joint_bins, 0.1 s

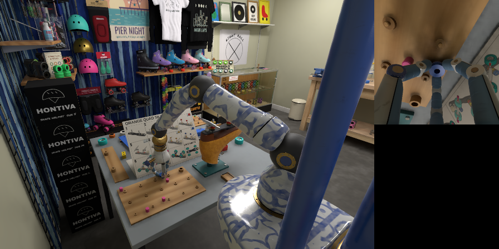R joints -18 61 1 79 0 40 26, 579 171 785, -1 0 -100, 99 -14 -1, 22, tips 0 -18 146, 16 10 146, -18 10 146. Torso joints 570. Base. Camera -185 500 1424, 77 -49 -40, -53 -85 0

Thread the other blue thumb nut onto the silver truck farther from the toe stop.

128 125 128 129 128 130 128 13 128 128 128 128 128 128 128 128 128 128 128 128 128
